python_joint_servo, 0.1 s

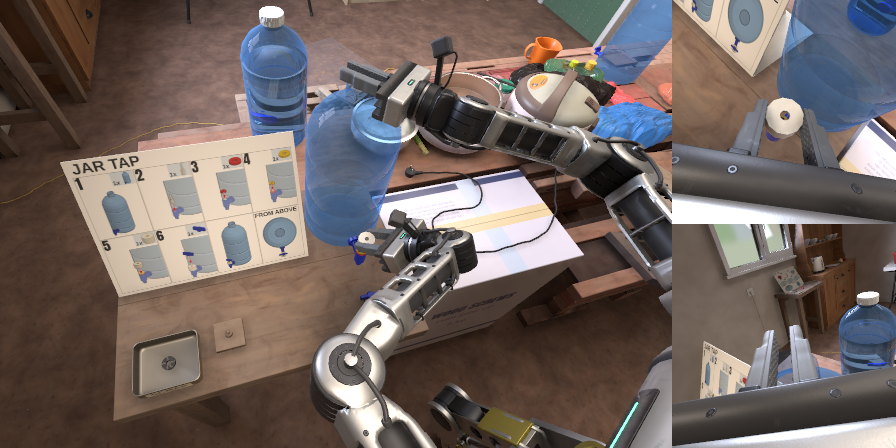R joints 89 36 -76 87 -161 35 65, 690 -109 415, 95 32 -1, 32 -95 0, 14. L joints 81 -2 -97 83 33 -91 -78, 532 -61 126, 75 16 -64, 20 -98 0, 34. Torso joints 377. Base. Camera 306 283 759, 39 -41 -82, -64 -76 8
right.servo_j([1.545, 0.622, -1.319, 1.518, -2.810, 0.613, 1.140])
right.gripper.move(0.014)
left.servo_j([1.413, -0.044, -1.702, 1.452, 0.571, -1.595, -1.368])
left.gripper.move(0.034)
torso.move(0.377)
base.move(0.000, 0.000, 0.000)

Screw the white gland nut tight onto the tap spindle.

right.servo_j([1.509, 0.616, -1.320, 1.505, -2.849, 0.599, 1.158])
left.servo_j([1.404, -0.044, -1.708, 1.426, 0.564, -1.569, -1.376])
left.gripper.move(0.000)
torso.move(0.376)
